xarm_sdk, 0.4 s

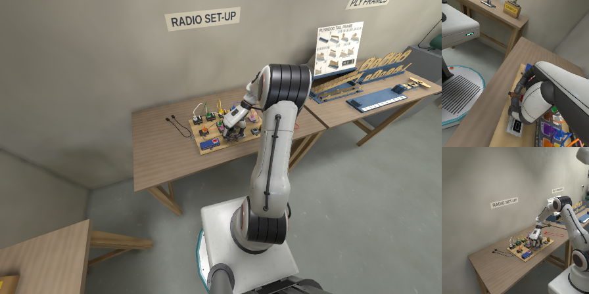R 516 -72 41, -21 -3 -98, -10 100 -1, 0, tips 24 52 154, 26 82 156, 9 64 89, -15 61 79, -31 60 72. Base. Camera 13 138 715, 57 -14 -81, -25 -97 0
arm.set_servo_cartesian([515.9, -71.7, 41.4, -179.5, -12.5, -174.4])
arm.set_gripper_position(0)
arm.move_thumb(24.3, 51.9, 154.1)
arm.move_index(25.9, 81.8, 155.8)
arm.move_middle(9.3, 64.3, 89.1)
arm.move_ring(-14.7, 61.1, 79.4)
arm.move_little(-31.2, 59.7, 72.1)
base.move(0.0, 0.0, 0.0)

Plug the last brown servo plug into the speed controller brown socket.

arm.set_servo_cartesian([513.9, -71.2, 32.6, -179.5, -12.5, -174.4])
arm.move_thumb(25.3, 57.9, 152.1)
arm.move_index(27.1, 74.7, 152.4)
arm.move_middle(9.3, 63.9, 89.5)
arm.move_ring(-14.6, 60.9, 79.4)
arm.move_little(-30.3, 59.3, 72.5)
base.move(0.1, 0.0, 0.0)
